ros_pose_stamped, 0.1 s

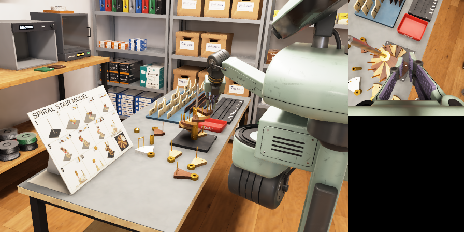R 578 -604 205, 24 -45 -86, -89 -46 0, 12. Base. Camera 127 628 604, 43 -84 -34, -88 -47 4
pose: {position: {x: 0.5779, y: -0.6035, z: 0.2050}, orientation: {x: 0.824, y: -0.502, z: 0.225, w: 0.135}}
gripper: {position: 0.0120}
base: {forward: 0.0000, left: 0.0000, turn_left: 0.000}

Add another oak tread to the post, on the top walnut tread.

pose: {position: {x: 0.5767, y: -0.6006, z: 0.2110}, orientation: {x: 0.824, y: -0.502, z: 0.225, w: 0.134}}
base: {forward: 0.0000, left: -0.0002, turn_left: 0.000}
